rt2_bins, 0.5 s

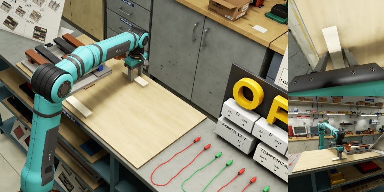R 752 204 896, 0 0 -100, -100 -8 0, 52. Camera -250 -962 2119, 51 55 -66, 77 -64 5

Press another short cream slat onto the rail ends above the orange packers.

0 128 128 125 128 128 128 227
